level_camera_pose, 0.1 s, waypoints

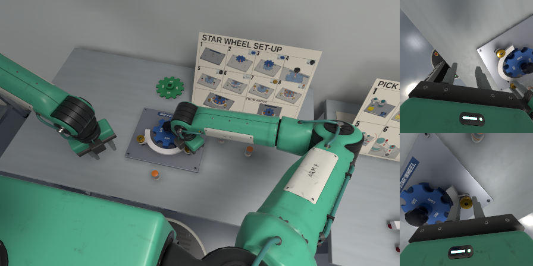R -35 774 354, 0 100 0, 69 0 -73, 28. L -293 678 300, 0 100 1, 82 0 57, 45. Base. Camera 825, 1 88 47, 100 -1 0
R491694339500600500569500427028 L427670325500600501582500557045 B500500500

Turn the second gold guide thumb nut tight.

R491694338501600500523500403000 L427669325499600501582500557045
